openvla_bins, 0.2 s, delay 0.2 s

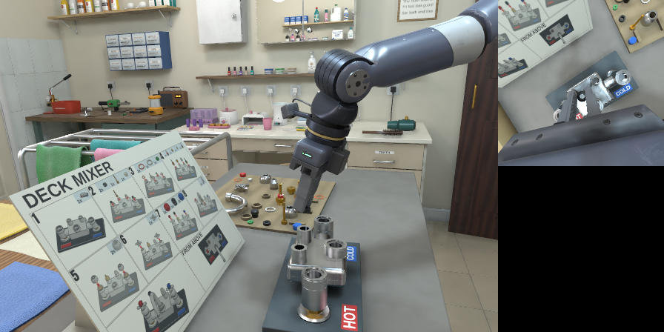R 96 62 655, -21 88 43, 53 -27 81, 19. Base. Camera 416, -4 -96 -28

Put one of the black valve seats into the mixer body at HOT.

129 150 107 128 128 128 1 128 128 128
